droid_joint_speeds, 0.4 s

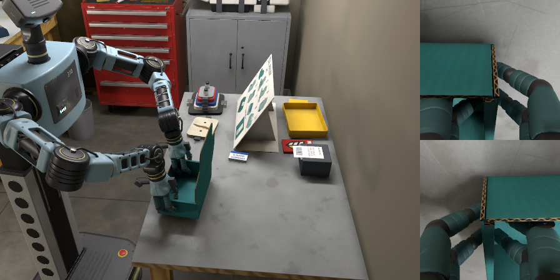R joints 84 32 -112 100 64 -62 -12, 486 -111 852, 24 -1 -97, 0 100 -1, 3, tips 18 -11 130, 19 9 130, -19 9 131, -19 -11 131. L joints 62 35 -88 99 52 -75 -21, 481 109 840, 22 1 -97, -1 100 0, 3, tips 19 9 130, 19 -10 131, -19 -10 130, -19 9 131. Torso joints 746. Base. Camera 824 -1050 1826, -17 80 -58, 98 20 -1

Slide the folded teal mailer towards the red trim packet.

[0.00, 0.00, 0.00, -0.01, 0.00, 0.00, -0.01, 1.00, 0.000, 0.000, 0.000, 0.000, 0.000, 0.000, 0.000, 0.000, 0.000, 0.000, 0.000, 0.000, 0.00, 0.00, 0.00, -0.01, 0.00, 0.00, 0.00, 1.00, 0.000, 0.000, 0.000, 0.000, 0.000, 0.000, 0.000, 0.000, 0.000, 0.000, 0.000, 0.000, 0.000, 0.000, 0.000, 0.000]
